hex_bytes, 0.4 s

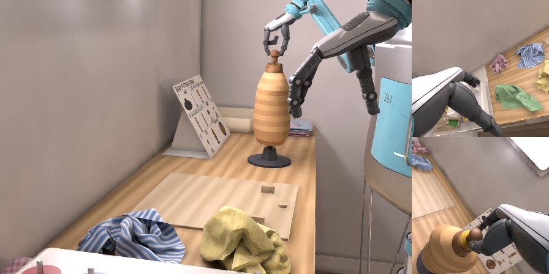R 245 109 1725, 0 100 0, -100 0 -7, 16, tips 16 26 125, 15 69 125, 6 44 70. L 188 120 693, 0 100 0, 99 0 13, 96, tips 15 12 123, 21 -106 124, 4 -106 125. Base. Camera 1289, 1 24 97, 100 -2 0

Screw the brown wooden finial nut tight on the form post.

800800800800800800C8A7617E180087F823800800800800800800800800800800000800800800800800800800800800800800800
